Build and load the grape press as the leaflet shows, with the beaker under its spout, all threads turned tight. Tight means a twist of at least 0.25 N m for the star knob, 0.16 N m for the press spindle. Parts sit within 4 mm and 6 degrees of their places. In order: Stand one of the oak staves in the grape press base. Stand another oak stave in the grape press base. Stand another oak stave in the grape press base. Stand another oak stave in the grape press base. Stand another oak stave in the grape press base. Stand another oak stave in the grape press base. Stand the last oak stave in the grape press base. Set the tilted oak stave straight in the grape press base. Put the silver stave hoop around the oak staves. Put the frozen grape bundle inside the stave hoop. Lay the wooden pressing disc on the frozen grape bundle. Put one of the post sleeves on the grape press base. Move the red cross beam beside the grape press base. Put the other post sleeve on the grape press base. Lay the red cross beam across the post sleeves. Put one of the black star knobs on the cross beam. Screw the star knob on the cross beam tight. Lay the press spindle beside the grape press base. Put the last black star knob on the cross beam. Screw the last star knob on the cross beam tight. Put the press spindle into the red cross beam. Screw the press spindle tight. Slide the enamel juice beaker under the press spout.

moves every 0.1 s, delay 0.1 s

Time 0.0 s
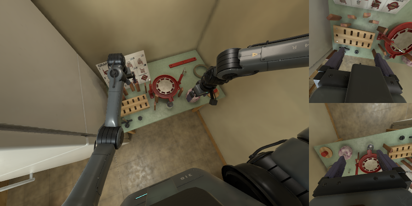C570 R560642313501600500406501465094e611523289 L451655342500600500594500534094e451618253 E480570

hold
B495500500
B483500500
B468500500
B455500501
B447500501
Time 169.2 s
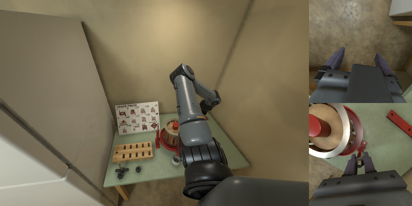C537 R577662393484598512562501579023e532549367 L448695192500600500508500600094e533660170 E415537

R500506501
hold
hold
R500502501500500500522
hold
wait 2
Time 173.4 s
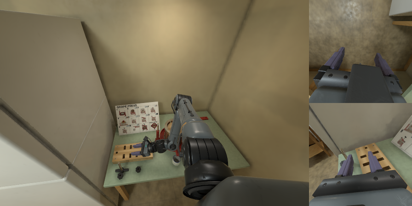C537 R458683348407537507507500600045e539590370 L448696192500600500508500600094e533660169 E415537

R500500500
B500502494
B499504485
B498507474
B498509464
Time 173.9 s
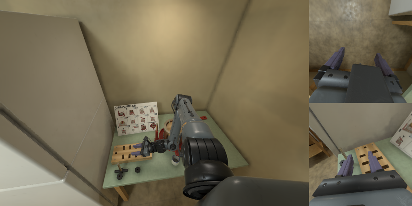C537 R458683348408537507507500600045e540590370 L448696192500600500508500600094e533660169 E415537

B497512454
B496515445
B494517438
B493519432
B491520427
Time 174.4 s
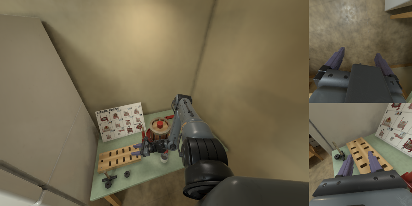C537 R458683348408538507507500600045e539590370 L448696192500600500508500600094e533660169 E415537

B490521424
B488521422
B487521422
B486520423
B485518426
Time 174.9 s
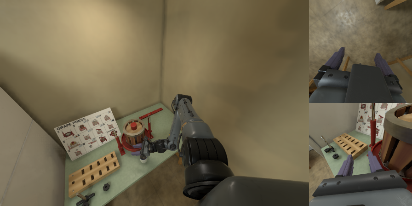C537 R458683348408538507507500600045e539590370 L448696192500600500508500600094e533660169 E415537

B485516430
B485515436
B487513444
B489511452
B492509461
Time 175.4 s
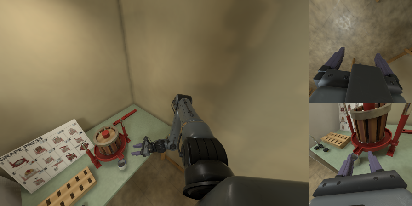C537 R459683348408538507507500600045e539590370 L448696192500600500508500600094e533660169 E415537

B494507471
B496504481
hold
hold
hold
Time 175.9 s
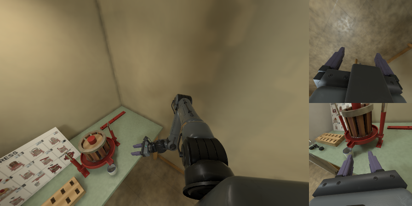C537 R459683348408538507507500600045e539590370 L448696192500600500508500600094e533660169 E415537

hold
hold
hold
hold
R500502500 L500502500
R500507500e500507500 L500507500e500507500
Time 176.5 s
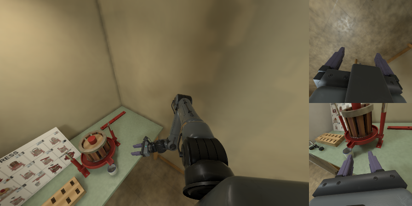C537 R458683348408538507507500600045e539590370 L448696192500600500508500600094e533660169 E415537

R500515500e500515500 L500515500e500516500
R500522500e500522500 L500522500e500521500
R500526500e500526499 L500526500e501521498
R500525500e500525499 L500524500e501520498
R500520499e500520500 L500519499e500520500
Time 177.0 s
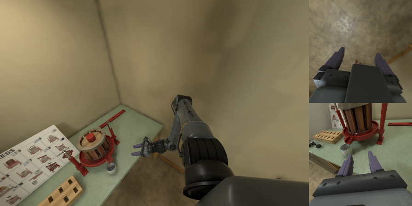C537 R458684348408537507507500600045e539592370 L448697192500600500508500600094e533660169 E415537

R500519500e500519500 L500519500e500520501
R500519501e500519500 L500519500e500520501
R500515500e500515501 L500515500e500520501
L500507500e499514502
R500501500
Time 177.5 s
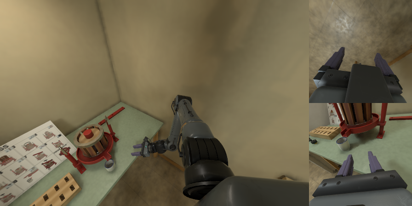C537 R458684348408538507507500600045e539591370 L448697191500600500508500600094e533660169 E415537

hold
hold
hold
E501500
E516504
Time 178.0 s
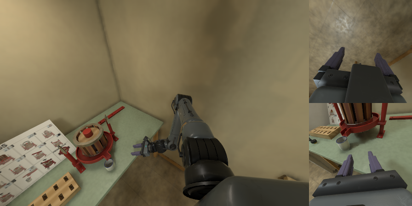C537 R458683348408538507507500600045e539590370 L448695192500600500508500600094e533660170 E415537

E544510
E578518
E606525
E620528
E616527
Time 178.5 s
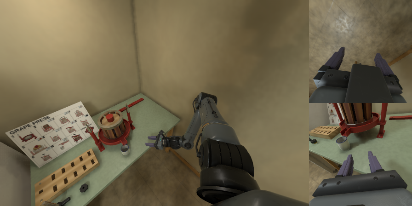C541 R492681355413538532534500594045e576589355 L440694207500600500535500594094e516659163 E430541

E594522
E560514
hold
hold
hold
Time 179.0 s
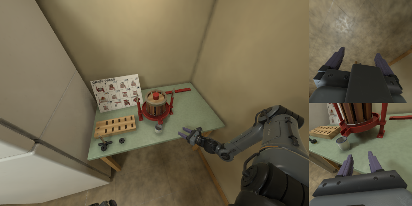C547 R550679346436538567572500569045e625587308 L437692237500600500573500569094e485656163 E457547

hold
hold
hold
R506512501
R510523501
R507523500
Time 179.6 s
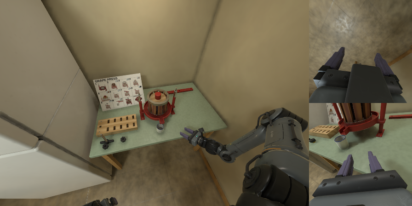C547 R553682346437538568573500568045e626588306 L437692238500600500574500568094e484656164 E458547

R503517500500501500500
R501509500
hold
hold
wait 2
R503494508499499495519
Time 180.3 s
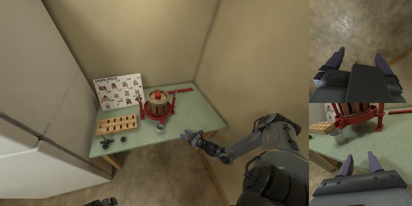C547 R554688346437538568574500567045e625595304 L437692238500600500574500568094e484656164 E458547

R507487516497498490500
R511480524496498486500
R513478526496497483500
R513476526495496483500
R514476526494495483500
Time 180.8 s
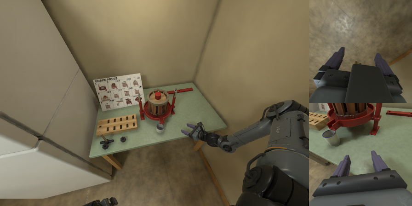C547 R559681355444552564570489570064e626576308 L437692238500600500574500568094e484656164 E458547

R514476527494495482500
R514476527494495482500
R514476525493495483500
R515476525493494483500
R516476526493494483500
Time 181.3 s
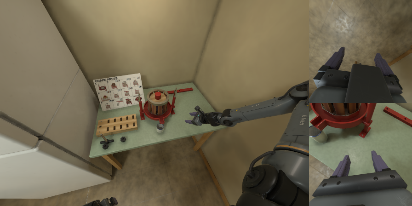C547 R567666371461576552556475579064e623548306 L437692238500600500574500568094e484656164 E458547

R516475527493494484500
R515475526492493484500
R515475525492493484500
R516475525492493484500
R516475526491493485500
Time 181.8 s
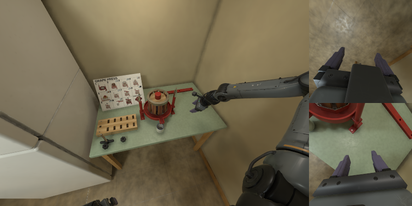C547 R574653384479590538539472588064e618542308 L437692238500600500574500568094e484656164 E458547

R516474526491493485500
R516474525491493485500
R515474525490492486500
R514474525490492487500
R515473526490492487500
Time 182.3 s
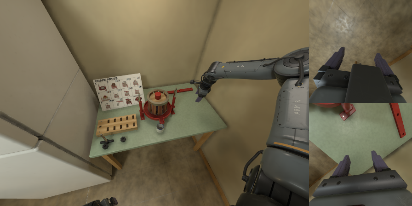C547 R583639398501598520519480596064e600536318 L437692238500600500574500568094e484656164 E458547

R515473525489493487500
R512476522490493488500
R510480518492494490500
R507487512495496494500
R504493507497498497500
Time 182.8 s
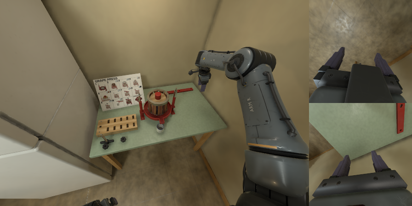C547 R590626410522598503503496600064e571541328 L437692238500600500574500568094e484656163 E458547

R503496503499499498500
R502497503499499498500
R502498503
R502498502499500499500
hold
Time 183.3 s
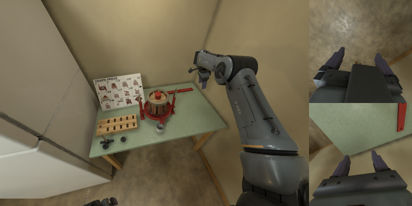C547 R591623413525597501500499600064e566545330 L437692238500600500574500568094e484656164 E458547

hold
hold
B503498502
B510492509
B521483518
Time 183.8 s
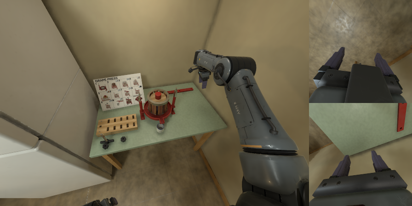C547 R592623413526597500500500600064e566546330 L437692237500600500574500568094e484656163 E458547

R499497504 B533476526
B543472532
B548469537
B549467539
B547467537
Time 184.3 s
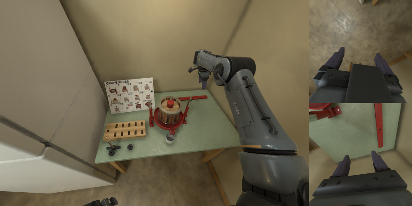C547 R591623413526597500500500600064e568546326 L437692238500600500574500568094e484656161 E458547

B541469533
B534474528
B524481521
B513489512
hold
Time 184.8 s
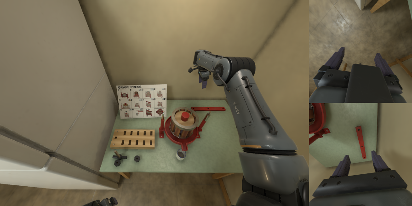C547 R591622413526597500500500600064e565547330 L437692238500600500574500568094e485656163 E458547

hold
hold
hold
hold
hold
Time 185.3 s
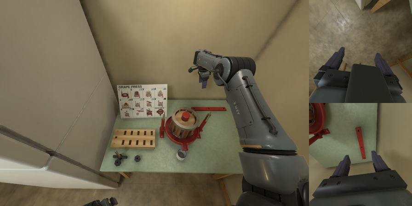C547 R591623413526597500500500600064e565546330 L437692238500600500574500568094e484656164 E458547

hold
hold
hold
R500501500 L500501500
R500504500e500504500 L500504500e500504500
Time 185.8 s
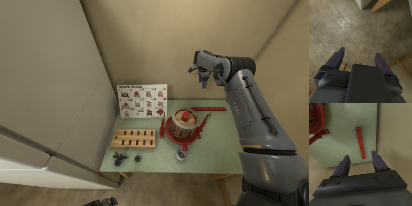C547 R591623413526597500500500600064e565546330 L437692238500600500574500568094e484656164 E458547

R500509500e500509500 L500509500e500509500
R500514500e500514500 L500513500e500514500
R500517500e500518500 L500517500e500518500
R500521500e500521500 L500522500e500520499
R500525500e501522500 L500526500e500520498
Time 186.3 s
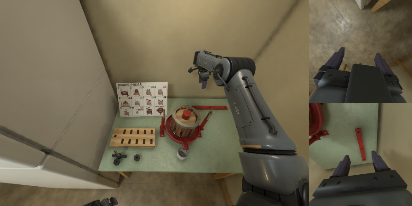C547 R591623413526597500500500600064e565545330 L437692238500600500574500568094e484655163 E458547

R500524500e501521500 L500523499e500520499
R500522500e500521500 L500521499e500521499
R500520500e500520500 L500520500e500521500
R500520500e500520500 L500521500e500521500
R500521500e500521500 L500521500e500521500
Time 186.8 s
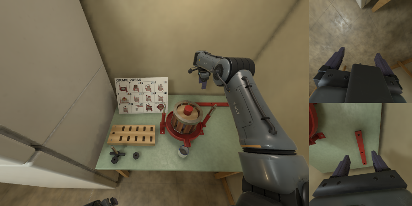C547 R591624413526597500500500600064e565547330 L437694238500600500574500568094e484656163 E458547

R500522500e500521500 L500521500e500521500
R500520500e500520500 L500520500e500520501
R500520500e500520500 L500520500e500520500
R500519500e500520500 L500520500e500520500
R500519500e500520500 L500519500e500520500
